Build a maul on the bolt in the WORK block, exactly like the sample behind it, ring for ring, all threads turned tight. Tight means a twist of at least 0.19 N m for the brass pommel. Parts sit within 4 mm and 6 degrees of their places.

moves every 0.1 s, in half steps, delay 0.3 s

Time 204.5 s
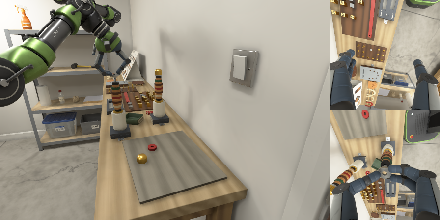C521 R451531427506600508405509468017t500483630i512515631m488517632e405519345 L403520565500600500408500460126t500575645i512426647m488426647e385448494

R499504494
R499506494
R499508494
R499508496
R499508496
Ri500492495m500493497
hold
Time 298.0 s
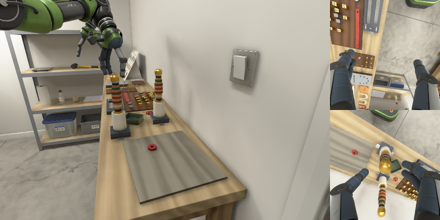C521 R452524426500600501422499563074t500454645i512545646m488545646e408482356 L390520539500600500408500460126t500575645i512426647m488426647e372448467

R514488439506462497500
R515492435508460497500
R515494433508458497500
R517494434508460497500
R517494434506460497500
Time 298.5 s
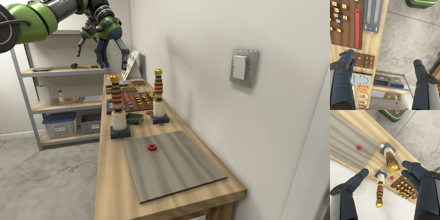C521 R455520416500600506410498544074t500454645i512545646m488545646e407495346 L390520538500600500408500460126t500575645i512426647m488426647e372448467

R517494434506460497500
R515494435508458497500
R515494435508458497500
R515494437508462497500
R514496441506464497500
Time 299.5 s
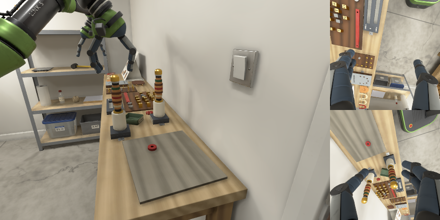C521 R462518391498599517401500489075t500454645i512545646m488545646e406514321 L390520538500600500408500460126t500575645i512426647m488426647e372448467

hold
hold
hold
hold
hold
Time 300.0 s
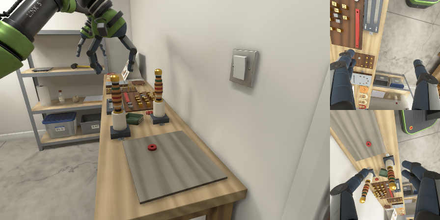C521 R462518390498599517401500487075t500454645i512545646m488545646e406514320 L390520538500600500408500460126t500575645i512426647m488426647e372448467

hold
hold
hold
hold
hold
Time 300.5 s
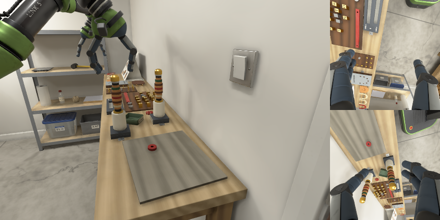C521 R462518390498599517401500487075t500454645i512545646m488545646e406514320 L390520538500600500408500460126t500575645i512426647m488426647e372448467

done
